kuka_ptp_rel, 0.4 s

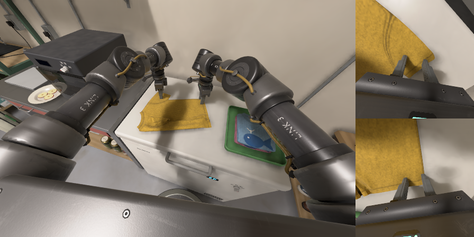R joints 95 -15 -145 30 -58 49 -134, 681 -68 14, 0 0 -100, 98 19 0, 34. L joints 94 -3 -140 29 -64 45 52, 701 190 14, 0 0 -100, 98 19 0, 40. Torso joints 710. Base. Camera 123 9 524, 61 8 -79, 13 -99 0

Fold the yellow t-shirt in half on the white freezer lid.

R: PTP_REL {A1 0.66, A2 1.10, A3 2.92, A4 2.19, A5 -1.48, A6 -2.87, A7 -0.70}
R: GRIP(22.7)
L: PTP_REL {A1 0.57, A2 1.47, A3 4.40, A4 2.60, A5 -2.01, A6 -4.36, A7 -0.82}
L: GRIP(26.7)
